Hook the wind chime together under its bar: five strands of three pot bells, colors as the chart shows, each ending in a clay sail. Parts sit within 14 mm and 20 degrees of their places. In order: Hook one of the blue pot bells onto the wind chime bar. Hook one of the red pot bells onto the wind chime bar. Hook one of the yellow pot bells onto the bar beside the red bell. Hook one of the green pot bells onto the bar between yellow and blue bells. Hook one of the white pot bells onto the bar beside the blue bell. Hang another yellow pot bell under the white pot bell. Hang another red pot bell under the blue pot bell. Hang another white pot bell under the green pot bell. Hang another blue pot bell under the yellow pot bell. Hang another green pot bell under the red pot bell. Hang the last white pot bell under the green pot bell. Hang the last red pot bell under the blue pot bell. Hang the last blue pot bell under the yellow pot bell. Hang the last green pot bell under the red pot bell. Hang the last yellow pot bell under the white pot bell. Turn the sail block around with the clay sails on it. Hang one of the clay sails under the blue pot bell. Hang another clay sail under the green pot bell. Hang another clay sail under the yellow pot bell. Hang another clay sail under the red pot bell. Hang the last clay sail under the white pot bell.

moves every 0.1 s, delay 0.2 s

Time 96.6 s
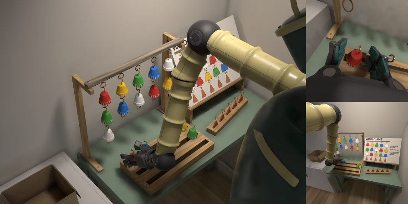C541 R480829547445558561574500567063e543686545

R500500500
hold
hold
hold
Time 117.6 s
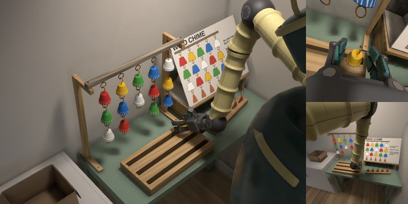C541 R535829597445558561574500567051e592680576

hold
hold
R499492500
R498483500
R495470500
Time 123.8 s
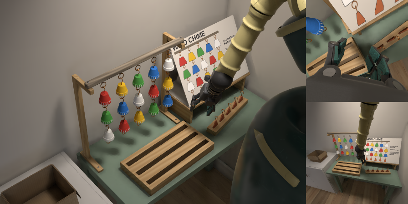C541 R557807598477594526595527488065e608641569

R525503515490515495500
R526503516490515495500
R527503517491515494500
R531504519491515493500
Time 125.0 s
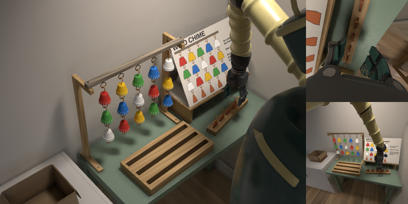C541 R597813622500600500578500437065e576654562

hold
hold
hold
R499508501
R497518502
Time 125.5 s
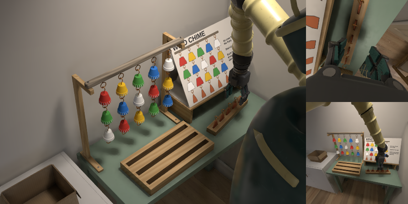C541 R597813622500600500578500437065e577654562

R494533504
R493544506
R493548506
R493543505
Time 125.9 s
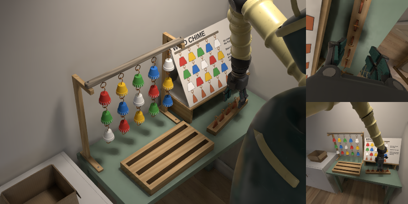C541 R595827624500600499578499437065e576666566

R495531504e497530504
R497519502e498519502
R498510501
R499506500
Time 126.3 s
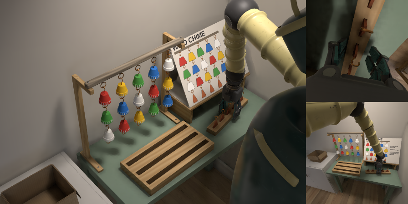C541 R593841626500600500578499437065e575680569

hold
hold
hold
R500500500500501500472
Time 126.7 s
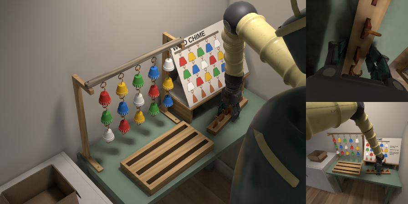C541 R593843626500600500578500437066e576681569

R500500500
hold
hold
hold
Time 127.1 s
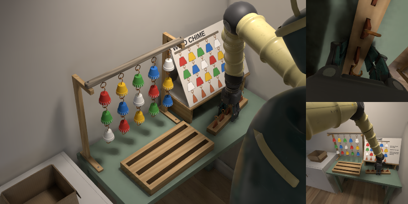C541 R593843627500600500577500436050e576682569

hold
R500494499
R502489497
R508489491
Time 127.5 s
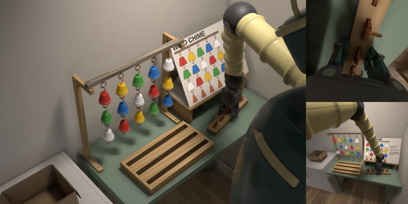C541 R593842626500600500577500436050e576681569

R516493482
R523496475
R527498470
R522498476
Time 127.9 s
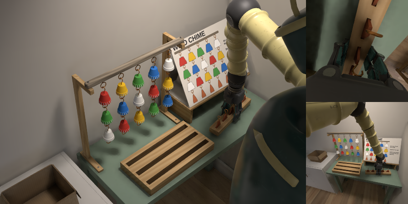C541 R598839621500600500577500436050e582674571

R514498484499499500500
R506498493500493500500
R501499497500486500500
R500499499500477500500
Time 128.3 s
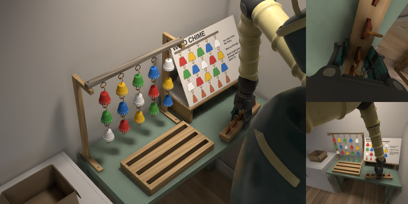C541 R606839612500600500578500438050e591669574

R500499500500469500500
R500499500499461500500
R500498500499456500500
R499498500500452500500
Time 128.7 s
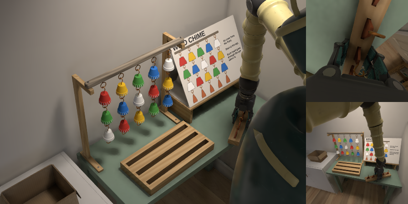C541 R606840612500600500597500474050e597668576

R500498499500449500500
R500498499500448500500e517497504
R500499500500448500500
R499499499499448501500
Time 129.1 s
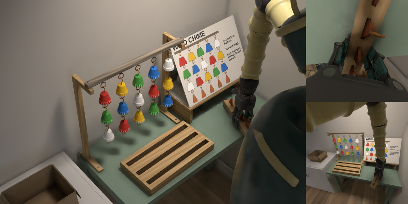C541 R606839612501600500582499557050e605667578

R500499499499449500500
R500498500500448500500
R500498500500449500500
R499498499500451501500e515500503
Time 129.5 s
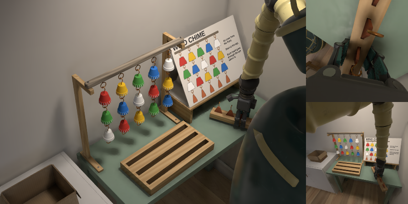C541 R606840612501600500524500597050e613667579

R500499499500453501500
R500499500500459500500
R500499500500466500500
R500498500500475500500
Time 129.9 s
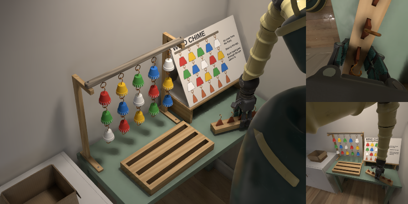C541 R606840612500600500451500587050e620667581

R499498500500483500500
R495498504500491500500
R490499510
R481499519
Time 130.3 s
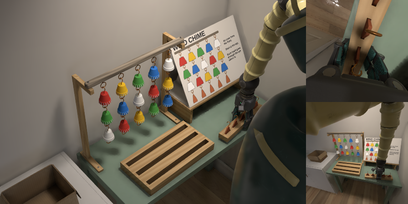C541 R606839613500600500423500564050e623668581

R474499526500500500500
R475499526
R480500521
R488504512
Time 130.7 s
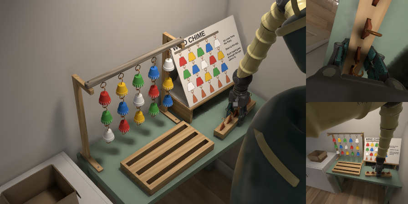C541 R596840623501600500423501564050e621672582

R495507505
R498506501
R499504500501500500516
hold
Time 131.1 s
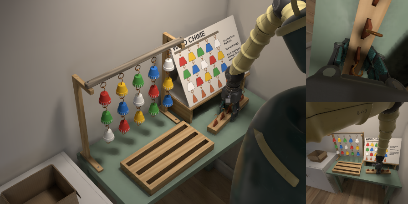C541 R593843627500600500423500564050e620677582

R500499500500500500500
hold
hold
R500500499
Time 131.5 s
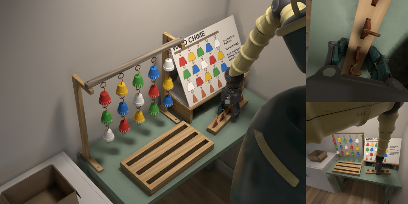C541 R593843627500600500423500564066e620677582

hold
hold
hold
R500498500
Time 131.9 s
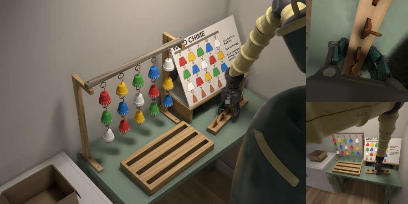C541 R593843627500600500423500564066e619677582

R500494500
R500482499
R501470498
R502458497
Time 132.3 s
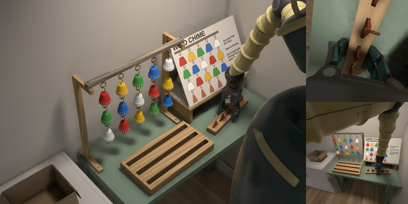C541 R593839627500600500423500564066e620674582

R503454497501500499500
R503462499506500499500
R505475501512500499500
R505486501516501498500
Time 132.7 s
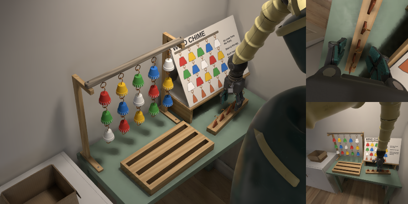C541 R595821626500600507423496564066e620656578

R505491502517502498500
R505493502518502499500
R506495503518502501460
R506496503518503502500
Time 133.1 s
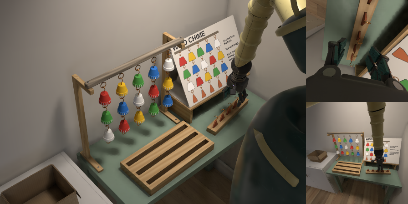C541 R597817627502595530425482563066e593650568

R506497503517504504500
R505498504516503506500
R506498504515502509500e479522494
R506499503513501512500e500516505
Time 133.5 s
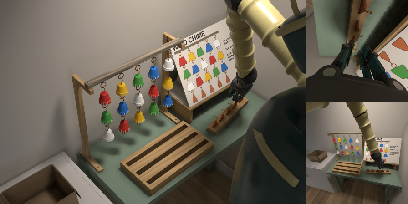C541 R600815629497584555430459559026e569658559

R507500503511499514500e518511515
R507501503509497515500e533508523
R506501502507496516500e543506526
R506501502505494517500e550507527
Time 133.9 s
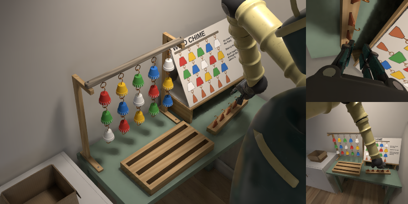C541 R603814630482573566439439551026e575662564

R506501502504492517500e550508525
R506500502503491516500e551511523
R506501501502490516500e548512520
R506501502502489515500e544515517
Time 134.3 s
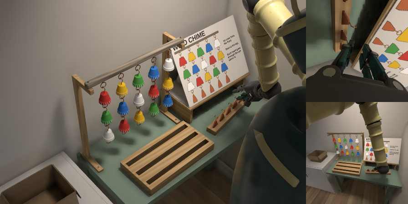C541 R605815631459561568451423540026e596665574

R507501502502488515500e545520516
R509500503502489515500
R512501503500492514500
R511501503494498513500
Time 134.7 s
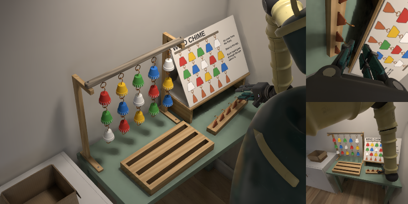C541 R608815632437547561464412531026e614673581

R510501503489504512500
R508500502488507511500
R506500502488507510500
R505500502488507510500
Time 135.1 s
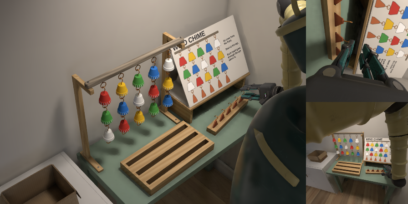C541 R613815634430542558482412543026e626675583

R505501502487507509500
R504500502487508509500
R504499501488508510500
R504499500488507510500
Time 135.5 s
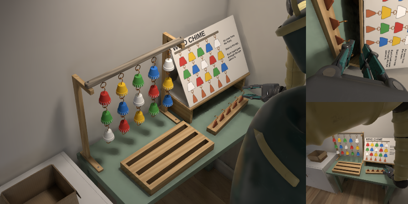C541 R615816635430543558501420560026e634675583

R505500501487507510500
R504501501487508510500
R504500501487508510500e521499499
R504499501488507510500
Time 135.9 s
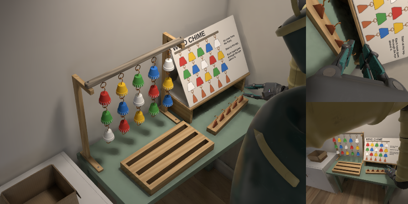C541 R617816636430542558524437574026e641674583

R505499501488507510500
R504500502487508510500
R504500502487508509500
R504500501488507509500
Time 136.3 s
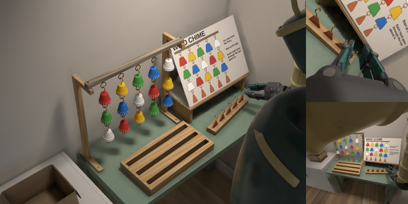C541 R619816637430542558542458581026e650674582

R505500501488507510500
R505501501487507510500
R505501502487508510500
R507502502488508510500
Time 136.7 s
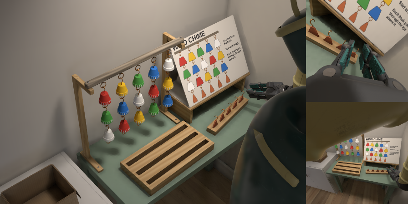C541 R621817637430543557555481581026e656674582

R508503502489507509500
R506504501492504506500
R502503501
R500502500499501500500
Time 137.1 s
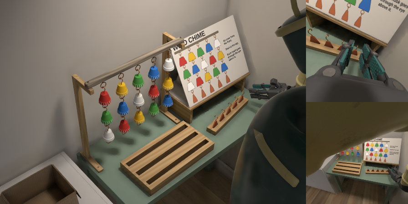C541 R624818638430542557563499578026e662676581

hold
R500499499500500500500
R500499499
R499501500
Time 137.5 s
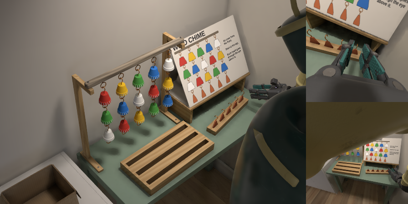C541 R624819638430543558564500577026e662677581

R496506502
R493513505
R489521510
R486527512
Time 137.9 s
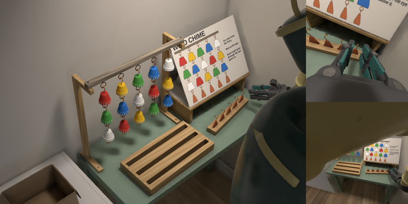C541 R622823640430543557563500577026e660680582

R488524510501500500500
R492515506
R496507503500500500500
R498504501
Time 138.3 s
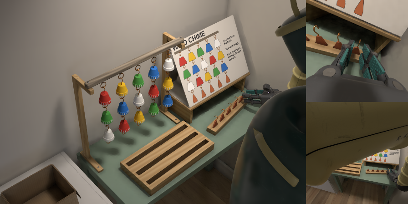C541 R618832645430542557563500577026e656691583

hold
hold
R499500500500500500474
hold
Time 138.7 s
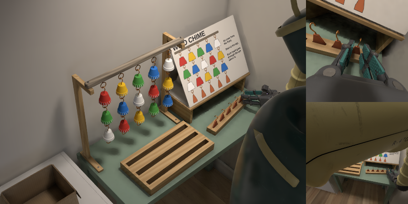C541 R617833645430542557563500577026e655692584

hold
R500499499
R500499499
hold
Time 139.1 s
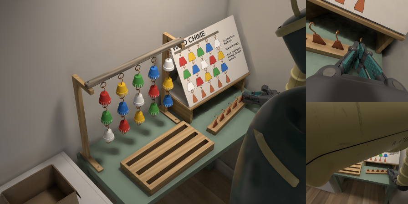C541 R617833645430542557563500578002e655692584

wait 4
R499499499
hold
hold
hold
R499492500e505493499
R499482500
R498469500
R496459499
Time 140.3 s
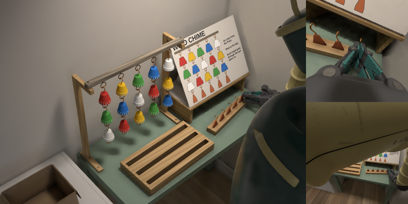C541 R617831645430542557563500577002e656689583

R491457496
R486463491
R479471485
R473478480
